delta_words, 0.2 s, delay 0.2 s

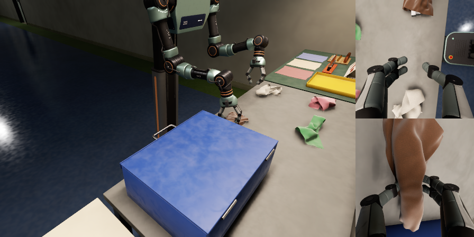R 287 595 919, 28 95 -11, 89 -30 -33, 38, tips 0 -35 145, 12 20 147, -12 20 147. L 475 493 1205, -9 92 -37, -76 18 62, 30, tips 0 24 145, 12 -23 146, -12 -23 146. Base. Camera 1458, 0 54 84, 100 0 0

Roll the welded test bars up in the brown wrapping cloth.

R left 1 up 2 away 1 tipaway 0 close 15t500533488i500474488m500473488 L left 9 down 17 near 51 tipnear 8 cw 2 tipleft 12 open 1t500500500i500500500m500500500 B500500500
